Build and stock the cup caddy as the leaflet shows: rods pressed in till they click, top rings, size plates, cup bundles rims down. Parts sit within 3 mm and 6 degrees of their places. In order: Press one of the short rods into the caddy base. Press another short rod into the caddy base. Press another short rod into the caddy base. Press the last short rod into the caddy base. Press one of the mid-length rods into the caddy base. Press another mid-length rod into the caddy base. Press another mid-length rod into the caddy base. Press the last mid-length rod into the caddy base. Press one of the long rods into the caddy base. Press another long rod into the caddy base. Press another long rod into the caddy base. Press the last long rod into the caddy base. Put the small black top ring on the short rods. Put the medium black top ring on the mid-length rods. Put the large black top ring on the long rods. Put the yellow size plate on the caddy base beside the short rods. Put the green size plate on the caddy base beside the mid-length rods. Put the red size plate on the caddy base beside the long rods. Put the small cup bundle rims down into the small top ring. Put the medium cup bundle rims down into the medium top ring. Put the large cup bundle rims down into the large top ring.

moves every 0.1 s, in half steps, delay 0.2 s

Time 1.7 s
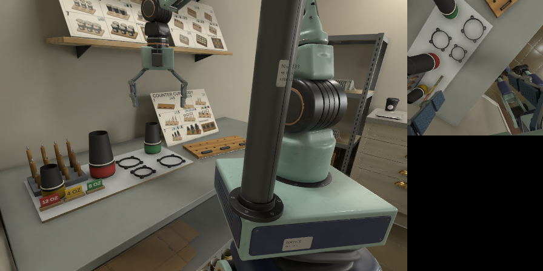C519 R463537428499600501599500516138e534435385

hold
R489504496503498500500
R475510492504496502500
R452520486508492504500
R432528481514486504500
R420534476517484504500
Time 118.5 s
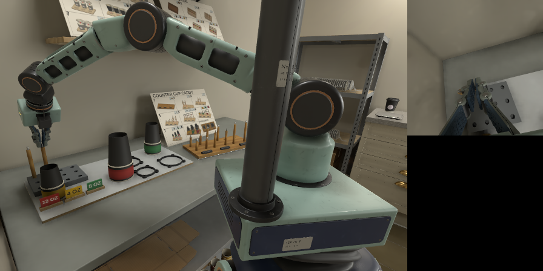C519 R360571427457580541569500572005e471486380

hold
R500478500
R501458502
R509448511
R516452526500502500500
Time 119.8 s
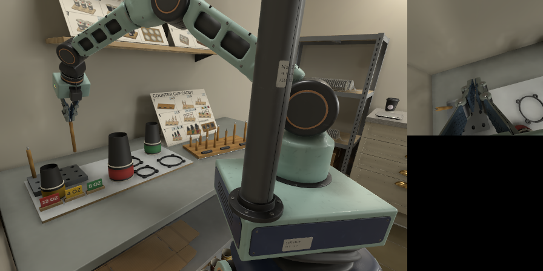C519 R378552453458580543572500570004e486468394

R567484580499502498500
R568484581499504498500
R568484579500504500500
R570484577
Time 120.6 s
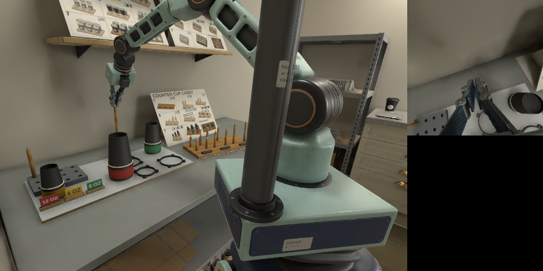C519 R408545489460580544574500567004e505461410

R585494565500504500500
R585494562
R587496558500502500500
R590498555500504500500
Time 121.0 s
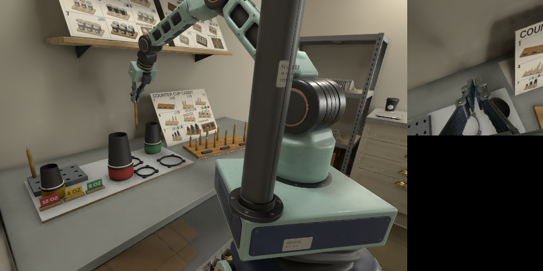C519 R426543504461580546576500565004e516459416

R596502553
R595506548499502498500
R595508546500502500500
R595510543500504500500
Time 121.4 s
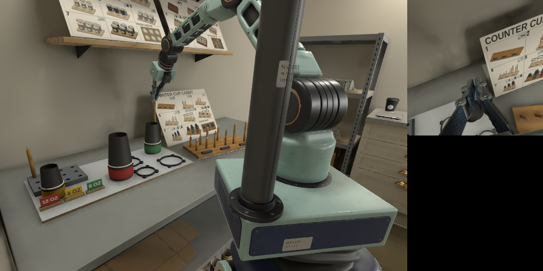C519 R446543516462580546577500563004e528458421

R597512542
R599514540500502500500e563506520
R599518537500504500500e563510520
R599520537e561512517
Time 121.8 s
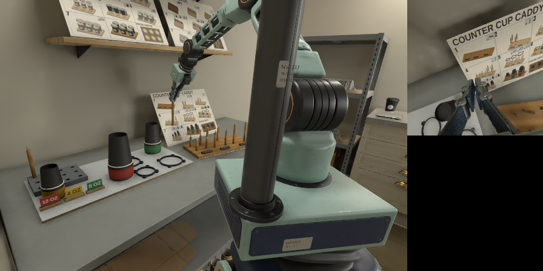C519 R467545526463580547579499562004e541459425

R596520537500502500500
R596520537500504500500
R598522536
R599524535500504500500
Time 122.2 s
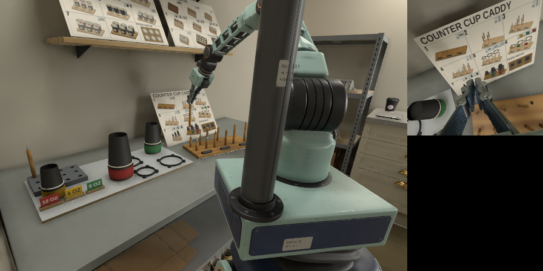C519 R489550534464580548580499560004e554462429

R598526536
R598524536500502500500
R600524536500502500500
R598524536500504500500
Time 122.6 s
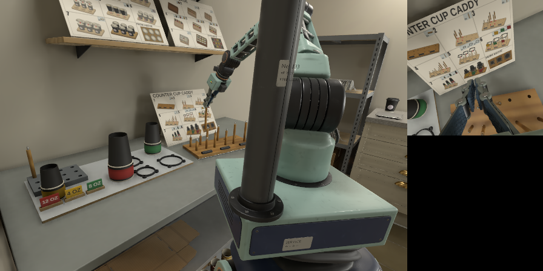C519 R510555542466580549581499558004e566468432

R598526536
R595526533503504500500
R595524533
R587522529
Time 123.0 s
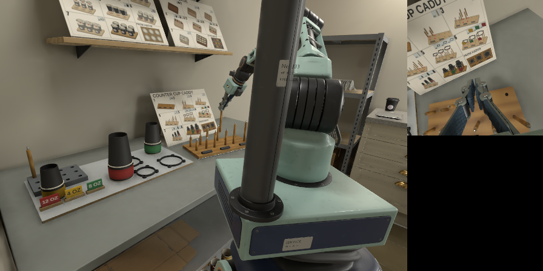C519 R532560550467581549582500557004e576477435

R565516522500502500500
R544510515
R522504508
hold
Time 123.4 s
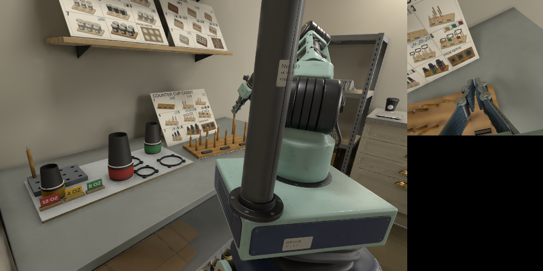C519 R548564556467580550583500555004e582485437

R500500500499502498500
hold
hold
R497514500
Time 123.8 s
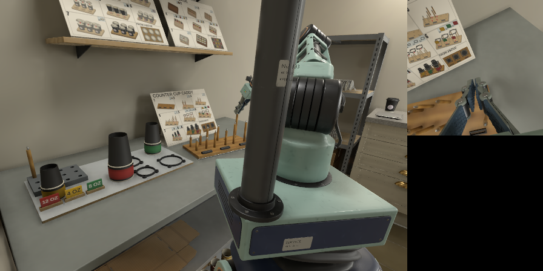C519 R550565556468580550584499555004e582485437

R497528500
R498532501502500499500
R500528500
R500528500
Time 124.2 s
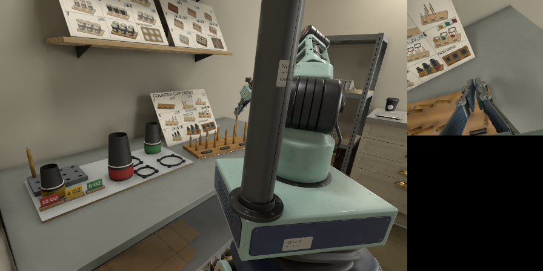C519 R550569556468580550584499555004e582487438

R500528500
R502526499
hold
R500510497
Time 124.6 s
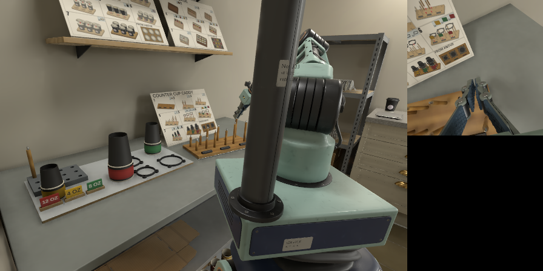C519 R550572557468580552584498554004e582488439

R500494497
R499492498
hold
hold
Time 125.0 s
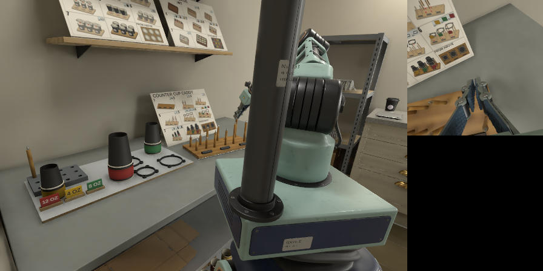C519 R550572557468580551584498555004e582488438

R502490499500500500515
hold
hold
hold
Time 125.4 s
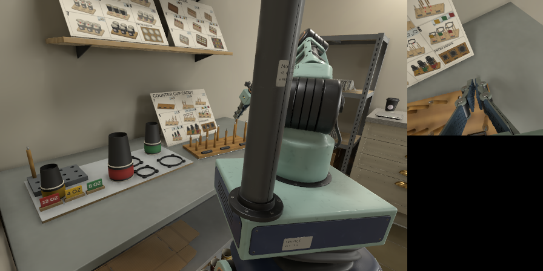C519 R550571557469580551584498555012e582487438

R498500501
R485484504500498500500
R470468504500496500500
R445456496500496500500
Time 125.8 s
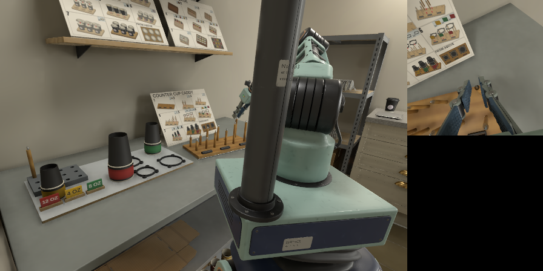C519 R549570557468580550583498555021e581487438

R422450487500494500500
R409454475500494500500
R405466464498494501500e473458486
R405474457498494501500
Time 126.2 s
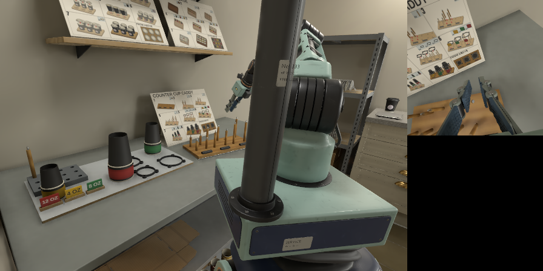C519 R533560554466580549581498558021e574479437

R404478453500492500500
R402482448500492500500
R404488447500494500500
R406490446498494501500
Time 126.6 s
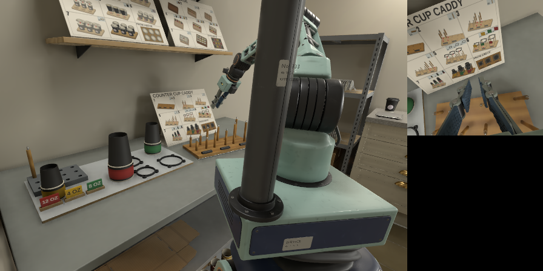C519 R512555544464580547578499562021e567470433

R407492445498492501500
R407492445500492500500
R407492445500494500500
R407492445499494498500
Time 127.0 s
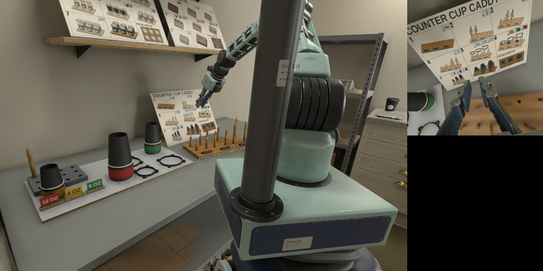C519 R492553532461580546575499566021e558462429

R406492443497492500500
R406490443498492501500
R407490445500494500500
R406492443500494500500
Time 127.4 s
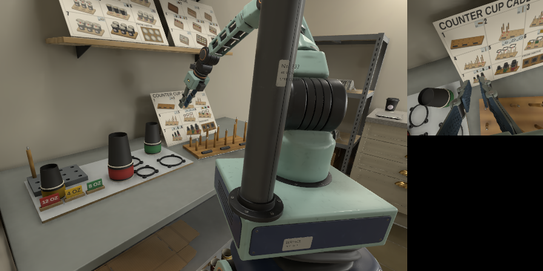C519 R471551519459580543572499570021e547457425

R406492443500494500500
R409492443500494500500
R407492442500494500500
R408494439500494500500
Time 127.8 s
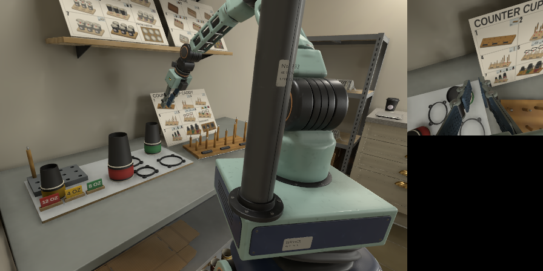C519 R451549506457580541569499573021e535454420

R410496439500494500500
R412498438500492500500
R414502437500492500500
R414504434500494500500
